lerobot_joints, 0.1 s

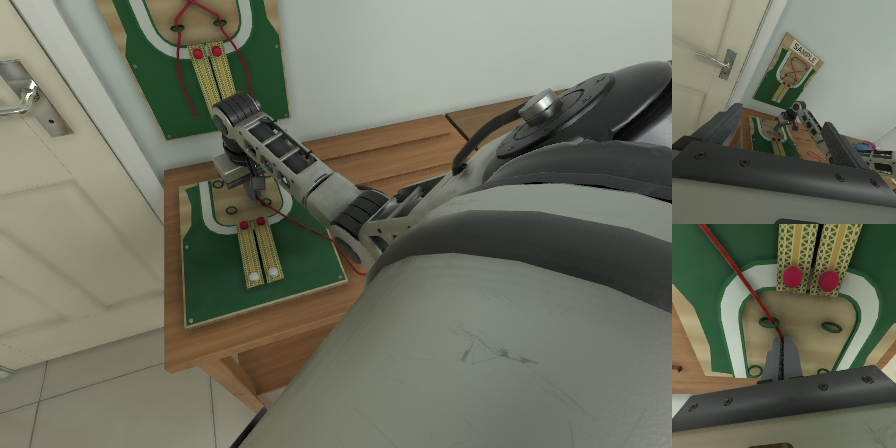R joints 31 14 0 71 10 -94 9, 529 -333 827, 14 -4 -99, 25 97 -1, 3. L joints 5 39 -6 138 -104 43 0, 398 93 1147, 55 -83 -7, -78 -54 32, 110. Torso joints 476. Base. Head -52 52. Camera 87 -59 1342, 38 -48 -79, -78 -62 0
{"right_j1.pos": 30.9, "right_j2.pos": 14.0, "right_j3.pos": 0.4, "right_j4.pos": 70.6, "right_j5.pos": 10.2, "right_j6.pos": -93.8, "right_j7.pos": 9.2, "right_grip.pos": 3, "left_j1.pos": 5.4, "left_j2.pos": 39.1, "left_j3.pos": -5.6, "left_j4.pos": 137.9, "left_j5.pos": -103.6, "left_j6.pos": 43.3, "left_j7.pos": -0.3, "left_grip.pos": 100, "t1.pos": 475.9, "forward.pos": 0.0, "left.pos": 0.0, "turn_left.pos": 0.0, "pan.pos": -51.7, "tilt.pos": 52.0}

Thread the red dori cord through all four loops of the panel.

{"right_j1.pos": 34.1, "right_j2.pos": 14.3, "right_j3.pos": -1.9, "right_j4.pos": 65.6, "right_j5.pos": 12.3, "right_j6.pos": -92.2, "right_j7.pos": 2.3, "right_grip.pos": 0, "left_j1.pos": 5.4, "left_j2.pos": 39.1, "left_j3.pos": -5.5, "left_j4.pos": 137.9, "left_j5.pos": -103.6, "left_j6.pos": 43.3, "left_j7.pos": -0.3, "left_grip.pos": 100, "t1.pos": 475.8, "forward.pos": -0.1, "left.pos": 0.0, "turn_left.pos": 0.0, "pan.pos": -51.6, "tilt.pos": 51.9}
